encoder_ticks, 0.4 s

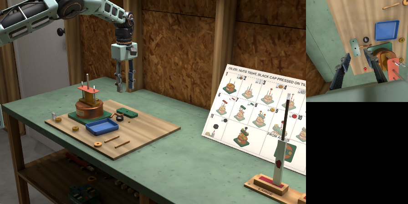R joints 21 65 45 61 -43 69 -70, 676 1 150, 0 1 -100, -100 0 0, 52. Torso joints 429. Base. Camera -304 -1130 650, 66 66 -36, 70 -71 0
2284,2789,2557,2743,1561,2829,1257,52,429,0,0,2048

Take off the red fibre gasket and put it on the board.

2306,2653,2589,2892,1609,2835,1326,52,428,0,0,2048
